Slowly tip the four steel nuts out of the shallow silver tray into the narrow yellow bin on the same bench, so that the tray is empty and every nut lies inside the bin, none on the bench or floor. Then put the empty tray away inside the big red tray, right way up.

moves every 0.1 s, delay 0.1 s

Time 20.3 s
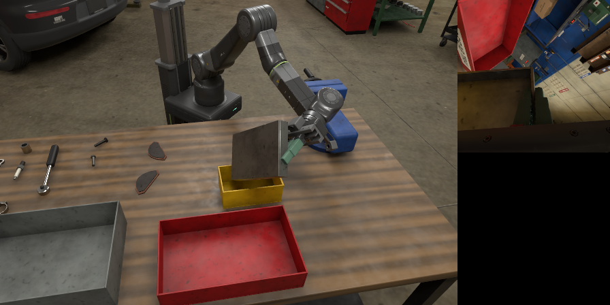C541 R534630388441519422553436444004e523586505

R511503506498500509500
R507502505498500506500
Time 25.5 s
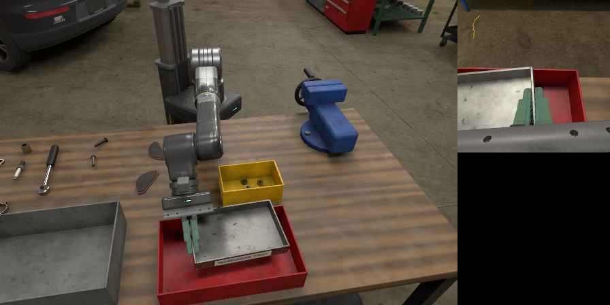C541 R481660343515568428403496476004e483608478

hold
hold
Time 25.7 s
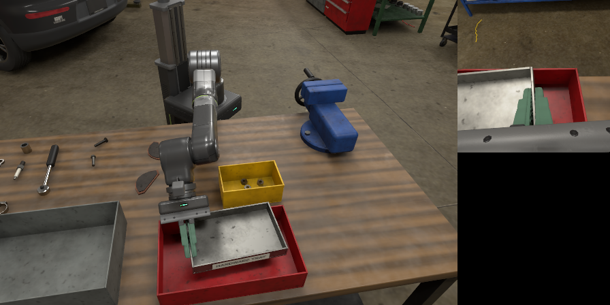C541 R480661343516567428403499477004e482609477

R500498502
R500498502500500498500
hold
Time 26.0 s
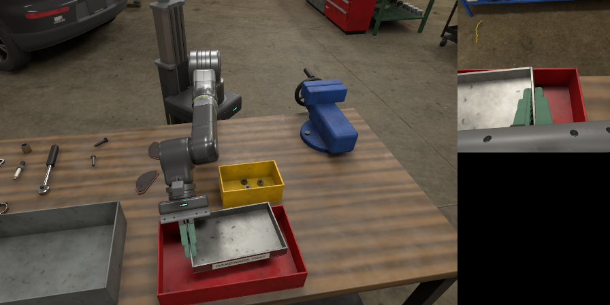C541 R480661343516567428403498477004e481609477

hold
R500501502
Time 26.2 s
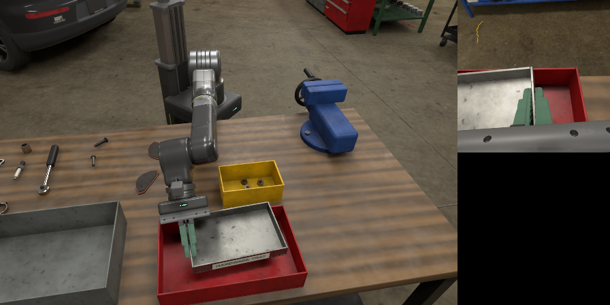C541 R480661343517567428403499477004e481609477

R500505502
R500514501
